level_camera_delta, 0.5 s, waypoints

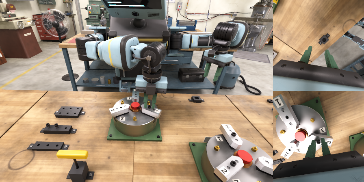R 59 352 447, 0 100 0, 99 0 -13, 19. L 375 309 625, 0 100 0, -48 0 88, 44. Base. Camera 480, 1 54 84, 100 -2 0

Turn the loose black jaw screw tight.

R500500500500366500500 L500500500500499499500 B500500500
